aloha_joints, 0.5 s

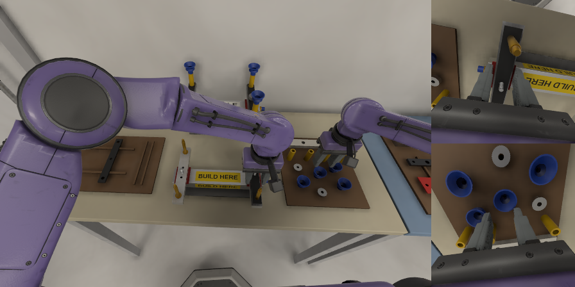R joints 124 74 43 110 -60 -88 64, 454 -370 913, 0 0 -100, 9 100 0, 38. L joints 123 -16 56 84 -28 -68 90, 396 -136 933, 0 0 -100, 10 100 0, 36. Torso joints 755. Base. Camera 125 -4 1463, 61 -3 -79, -5 -100 0
[2.142, -0.271, 0.979, 1.473, -0.497, -1.179, 1.567, 0.38, 2.171, 1.283, 0.756, 1.928, -1.044, -1.543, 1.109, 0.40, 0.755, 0.000, 0.000, 0.000]

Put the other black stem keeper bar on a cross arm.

[2.236, -0.152, 1.031, 1.545, -0.433, -1.273, 1.560, 0.38, 2.171, 1.282, 0.756, 1.928, -1.044, -1.542, 1.110, 0.40, 0.755, 0.000, 0.000, 0.000]
